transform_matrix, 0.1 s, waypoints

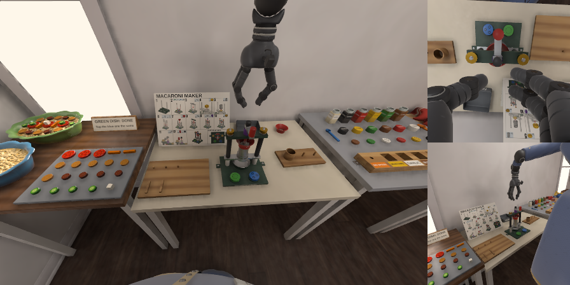R 636 -63 357, 0 1 -100, -17 99 1, 33, tips 0 -29 176, 15 27 178, -15 27 178. Head 7 42. Camera 138 7 587, 74 10 -67, 13 -99 0
matrix: -0.986 -0.166 0.005 0.636 -0.166 0.986 0.010 -0.063 -0.006 0.009 -1.000 0.357; gripper: 0.033; thumb: 0.000 -0.029 0.176; index: 0.015 0.027 0.178; middle: -0.015 0.027 0.178
head: 0.130 0.729

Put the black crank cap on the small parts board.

matrix: -0.987 -0.160 0.005 0.636 -0.160 0.987 0.010 -0.063 -0.006 0.009 -1.000 0.357; gripper: 0.034
head: 0.122 0.729
